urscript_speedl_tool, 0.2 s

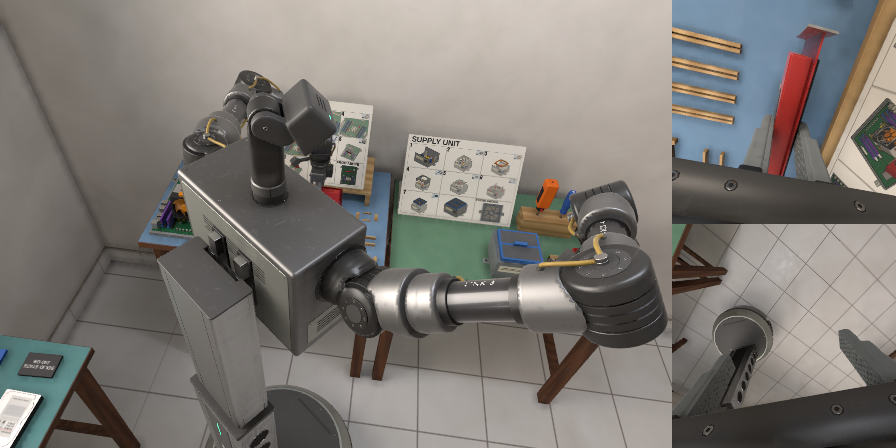R 495 809 555, 0 100 0, 69 0 -72, 110. L -10 1161 1261, -1 100 0, 13 0 99, 22. Base. Camera 2129, 3 73 69, 100 -4 0

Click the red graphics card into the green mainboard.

speedl(in_tool([0.000, 0.000, 0.000, 0.00, 0.00, 0.00]), a=5) # right
rq_move(0) # right
speedl(in_tool([0.192, 0.015, -0.063, 0.00, 0.00, 0.00]), a=5) # left
rq_move(255) # left
set_base([0.000, 0.000, 0.00])
